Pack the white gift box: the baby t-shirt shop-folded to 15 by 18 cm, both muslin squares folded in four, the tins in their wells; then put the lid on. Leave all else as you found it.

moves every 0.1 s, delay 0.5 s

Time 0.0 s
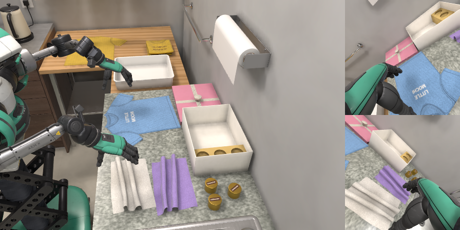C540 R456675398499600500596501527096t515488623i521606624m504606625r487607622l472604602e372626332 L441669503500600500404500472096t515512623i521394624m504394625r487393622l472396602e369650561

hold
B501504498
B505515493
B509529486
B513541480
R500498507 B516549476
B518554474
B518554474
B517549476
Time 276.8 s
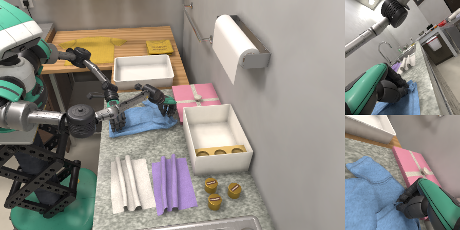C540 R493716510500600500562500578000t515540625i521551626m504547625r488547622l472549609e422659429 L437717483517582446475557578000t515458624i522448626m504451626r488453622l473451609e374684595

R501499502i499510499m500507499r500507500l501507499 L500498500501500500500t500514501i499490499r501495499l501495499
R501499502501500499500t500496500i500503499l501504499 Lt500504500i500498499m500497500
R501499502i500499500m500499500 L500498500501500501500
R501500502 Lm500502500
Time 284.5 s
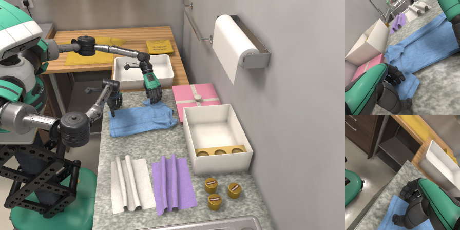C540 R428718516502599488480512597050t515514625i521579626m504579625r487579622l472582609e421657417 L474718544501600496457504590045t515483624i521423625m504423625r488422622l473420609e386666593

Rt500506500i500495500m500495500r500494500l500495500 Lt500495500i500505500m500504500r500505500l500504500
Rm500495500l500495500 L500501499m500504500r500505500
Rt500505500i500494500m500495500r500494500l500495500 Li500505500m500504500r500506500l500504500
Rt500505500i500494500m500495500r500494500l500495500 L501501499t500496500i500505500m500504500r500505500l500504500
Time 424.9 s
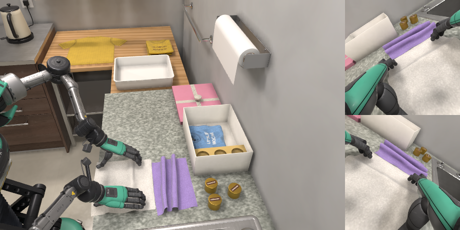C540 R455721388499599517599498517096t515464606i521630607m504630608r487630604l470623586e409646297 L450721430504599483401502490096t516537606i521370607m504369609r487369604l469375583e380653506

R500496500t500510507i500488509m500488509r500488509l500488509 L501496500t500490507i500512509m500512509r500512509l502510510
R501496501t500507504i500486509m500487508r500488508l500489507 L501496500t500493504i500513508m500513508r500514508l501510509
R501496501t500505503i500486508m500487507r500488507l500490506 L501496500t500495502i500513507m500513506r500513507l500511509
R501495500t500504502i500485505m500487504r500488505l500490505 L501495501t500496502i500512506m500513504r500512504l500510507
R501495500t500505503i500486503m500488502r500488502l500489504 L502495501t500496503i500511504m500512502r500511502l500510506
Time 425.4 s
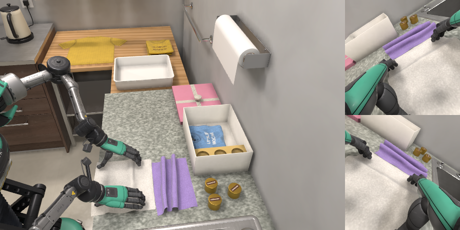C540 R456721388499599517599498517096t515466608i521627609m504628610r488629606l471619590e409646297 L450720430504599483401502490096t515535608i521373609m504372611r487371606l470376585e380652506

R501495500t500508504m500489500r500490501l500489503 L502495500t500494504i500510502m500511501r500511501l501509505
R502495500t500509504i500490500m500488500r500488500l500490501 L502495500t500493504i500510500m500512500r500513500l501509504
R502495500t500512504i500489500m500488500r500487500 L503494500t500491504i500510500m500511500r500512500l500508504
R502495500499499500500t500511502i500489500m500488500r500488500l500495500 L503494501500501501500t500488503i500510500m500511500r500512500l500508503
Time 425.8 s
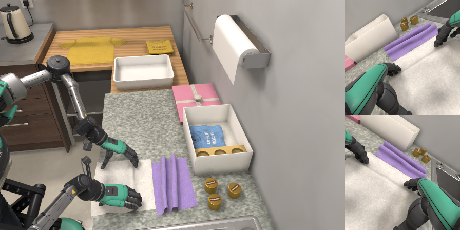C540 R456719388499599517599498517096t515479618i521609623m504610623r488611619l473599605e408646297 L450719430504599483401502490096t515522617i521390622m504391624r487390620l472391599e380652506

R502495500t500508501i500488500m500488500r500488500l500496500 L503495501t500489502i500512500m500512500r500512500l500510502
R502495501500499500500t500510500i500495500m500490500r500490500 L503496500500501500500t500490501i500511500m500510500r500506500l500512501
R501496501t500511500i500495500m500495500r500495500 L503497500t500489500i500505500m500505500r500505500
R501498500t500511500i500497500m500497500r500496500 L503498500t500490500i500505500m500503500r500503500
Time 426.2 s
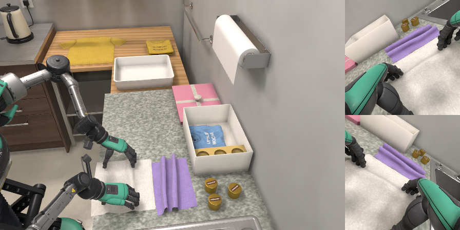C540 R457717388499598517599498517093t515487622i521594626m504595625r488597622l473585609e408645297 L451717430504599483401502490095t515515622i521404626m504406626r488405622l472404606e380651506

R502499500t500511500r500498500 L503499500500500499500t500491500r500503500l500499499
R502500500500500499500t500501500i500499500 L503500500t500491500
R502501500t501510499i500493499m500496499 L503502501500500499500t500499500
R501502500501500498500t500502500i500499500m499500500e500499500 L502502501500500498500t500491499i500506499m500503499
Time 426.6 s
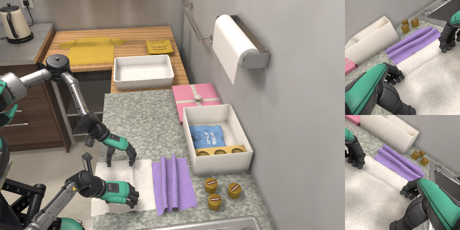C540 R458715388499599517598498518066t515499625i521580626m504580625r488581621l473580609e408644297 L452715430503599483400502491067t515502625i521418626m504420626r488419622l473417611e380650506

R501502500t500505500i500501500m500501500 L501502500t500499500i500500499m500500499
L501501500500500499500t500495500i500499500m500499500
R500500500
L500500500
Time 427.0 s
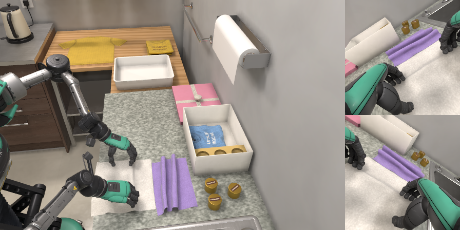C540 R458715388500599517598497518051t515511625i521578626m504577625r488578621l473579609e408644297 L454714430504599483400503492052t515490625i521423626m504423626r488422622l473420609e380650506

hold
hold
R500504500 L499504500
R500508500 L499507500
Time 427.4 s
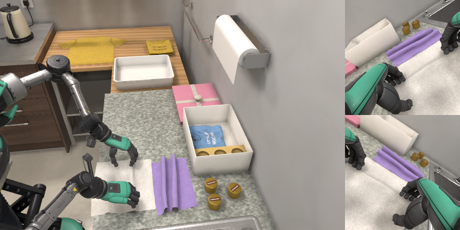C540 R459716388501598517598495518046t515516625i521577625m504577625r488578621l473579609e408643297 L455715430506598483400505492046t515486625i521424625m504424625r488422622l473420609e380651506

R500510500 L500509500
R500509500 L500508500
R500506500 L500505500
hold
hold
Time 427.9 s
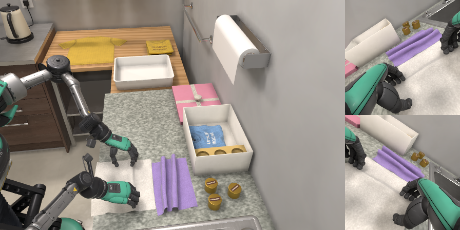C540 R459716388501598517598496518046t515516625i521577625m504577625r488578621l473579609e408644297 L455716430506598483400505492045t515484625i521423625m504423625r488422622l473420609e380651506

R500503500 Lt500501499
Rt500503500i500497500m500498500r500497500l500497500 Lt500497500i500503500m500503500r500503500l500502500
Rt500505500i500495500m500495500r500495500l500494500 Lt500495500i500505500m500505500r500505500l500504500
R500502500i500495500 Lt500495500i500505500r500505500
